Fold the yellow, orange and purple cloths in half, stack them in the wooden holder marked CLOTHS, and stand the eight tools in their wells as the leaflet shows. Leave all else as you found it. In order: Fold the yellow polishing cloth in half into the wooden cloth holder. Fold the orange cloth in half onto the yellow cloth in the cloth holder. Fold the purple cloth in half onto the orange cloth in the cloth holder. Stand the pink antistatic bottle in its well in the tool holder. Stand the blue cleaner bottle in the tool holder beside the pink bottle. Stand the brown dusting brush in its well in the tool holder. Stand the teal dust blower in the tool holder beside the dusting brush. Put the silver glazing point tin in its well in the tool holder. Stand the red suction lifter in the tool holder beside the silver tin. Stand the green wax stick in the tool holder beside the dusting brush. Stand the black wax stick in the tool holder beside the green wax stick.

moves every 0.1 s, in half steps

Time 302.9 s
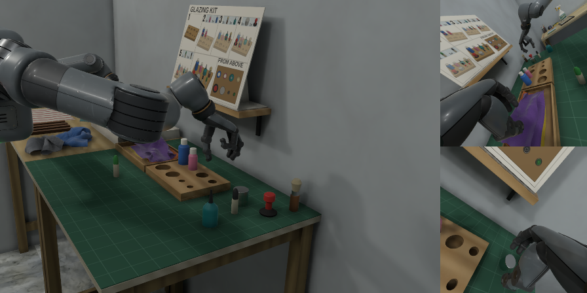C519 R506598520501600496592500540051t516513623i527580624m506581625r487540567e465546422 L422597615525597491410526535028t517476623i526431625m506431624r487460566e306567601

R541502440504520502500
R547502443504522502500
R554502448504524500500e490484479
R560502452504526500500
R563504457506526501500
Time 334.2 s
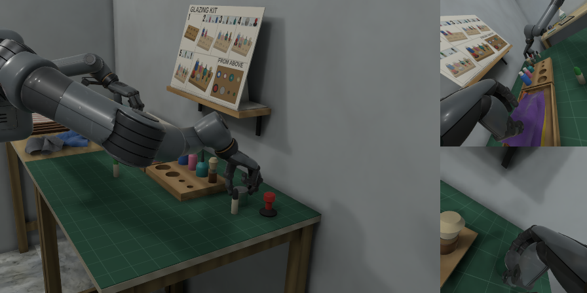C519 R521622518500600500593500537039t517517623i526573624m506573624r487540561e463558426 L422597615525597491410526535028t517476623i526431625m506431624r487460566e306567601

R500494500
R500486500
R498476500t501508499r500501498
R494466501500500498500
R486456502500502498500m500496499r500501499e505478492
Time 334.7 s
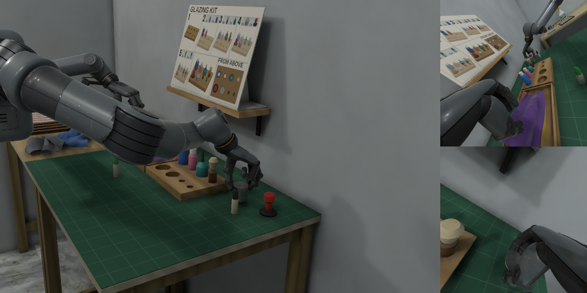C519 R520617518501600500593500538039t517518623i526573624m506573624r487541557e463556425 L422597615524597491410526535028t517476623i526431625m506431624r487460566e306567601

R475452505500504500500t501509499r500502499e503476490
R461454506500508500500t501510499i500495500m500495499e501482490
R447460504500512500500t501511498
R439472503500512500500i500494499m500494499
R435480505500514500500
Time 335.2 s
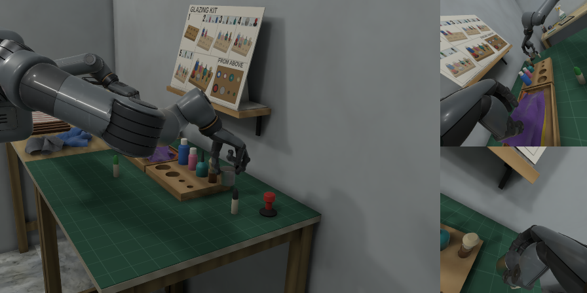C519 R509606519501600501595499530038t517518623i526573625m506573624r486543556e463552423 L422597615524597491410526535028t517476623i526431625m506431624r487460566e306567601

R433488505500516500500
R431492506500516500500
R434496513500516500500
R439496519498518500500
R445500528498518500500e509524543
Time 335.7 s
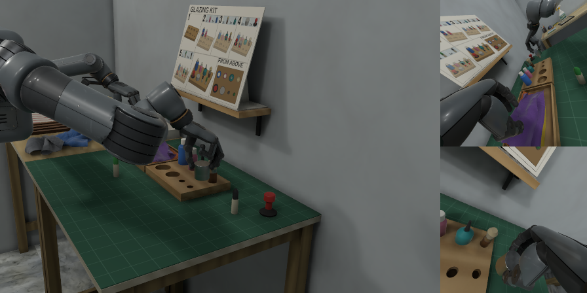C519 R491604522502600501599498514038t517518623i526572625m506573625r486543556e463557426 L422596615524597491410526535028t517476623i526431625m506431624r487460566e306567601

R450504537500516502500e510524553
R451504545500516502500e509526563
R450508549498516500500
R454510551498514500500
R458510554500512500500
